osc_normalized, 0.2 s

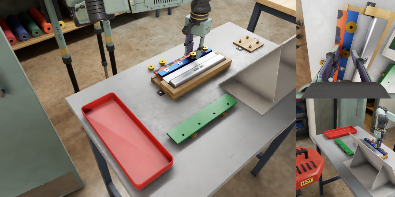R 734 311 70, 0 0 -100, 94 35 0, 33. Base. Camera 1336 -186 603, -62 30 -73, 45 89 -1

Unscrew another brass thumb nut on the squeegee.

[0.002, -0.001, 0.000, 0.001, 0.001, -0.702, 0.45, 0.000, 0.000, 0.000]
